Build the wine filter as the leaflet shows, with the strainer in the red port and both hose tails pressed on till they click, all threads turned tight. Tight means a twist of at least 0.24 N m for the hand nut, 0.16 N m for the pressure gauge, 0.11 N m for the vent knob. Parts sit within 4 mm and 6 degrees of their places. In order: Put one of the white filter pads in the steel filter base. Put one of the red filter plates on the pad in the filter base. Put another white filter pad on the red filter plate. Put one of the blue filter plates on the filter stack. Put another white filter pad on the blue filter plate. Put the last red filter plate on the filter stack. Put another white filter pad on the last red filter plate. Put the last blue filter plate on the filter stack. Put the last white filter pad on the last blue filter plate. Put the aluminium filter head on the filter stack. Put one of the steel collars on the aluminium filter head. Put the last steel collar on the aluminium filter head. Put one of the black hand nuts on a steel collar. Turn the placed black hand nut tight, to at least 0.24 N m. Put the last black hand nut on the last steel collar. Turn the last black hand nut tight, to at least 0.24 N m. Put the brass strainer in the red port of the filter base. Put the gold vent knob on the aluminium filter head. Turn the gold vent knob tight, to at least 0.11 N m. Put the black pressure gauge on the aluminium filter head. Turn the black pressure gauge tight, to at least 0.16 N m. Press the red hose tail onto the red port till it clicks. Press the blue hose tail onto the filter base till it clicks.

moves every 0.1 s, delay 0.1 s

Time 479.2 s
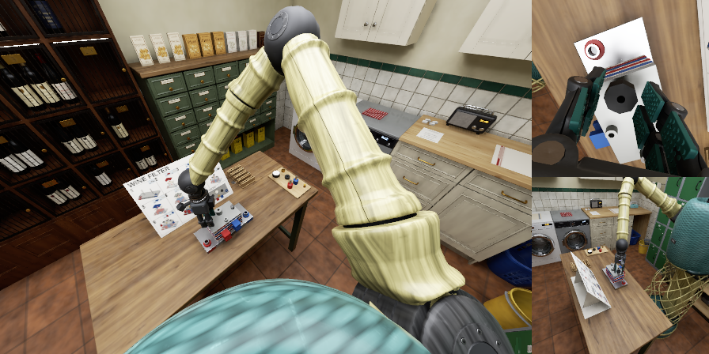C545 R441667354501600501477500597044e518517365

R499500500500445500500
R500500499500446500500e514515511
R500500500500447500500
R500500499500448500500
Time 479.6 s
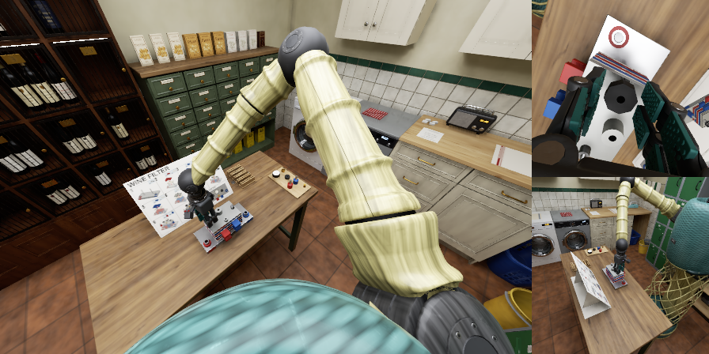C545 R441667354501600500414501550044e525525371

R500500500500448500500e510513507
R500500500499448500500
R500500500499448500500
R500500500500448501500e508510505
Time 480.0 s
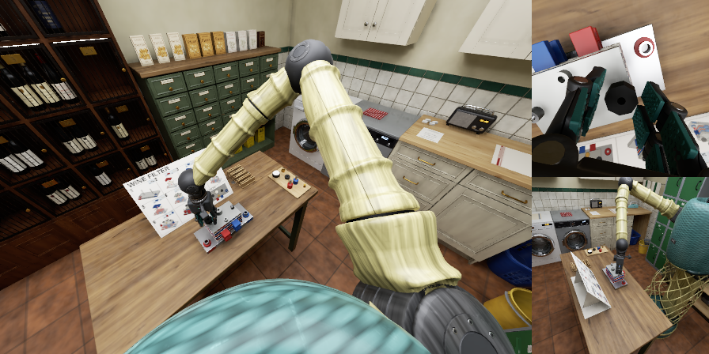C545 R441667354501600500403501475044e530531375

R500500499500448501500
R499500500500453500481
R499500500500471500500
hold
